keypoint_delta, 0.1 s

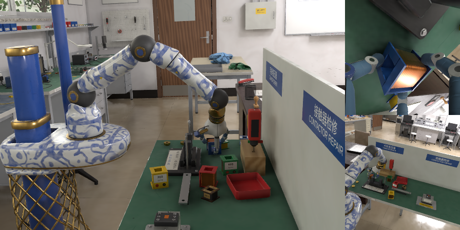R 151 510 1406, -1 87 49, -2 -49 87, 65, tips 0 -41 147, 36 21 147, -34 20 147. Base. Camera 545, -1 26 97, 100 4 0

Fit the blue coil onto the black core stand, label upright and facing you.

R500500500500490519501511482t500511498i488492497m514492497 B500500500
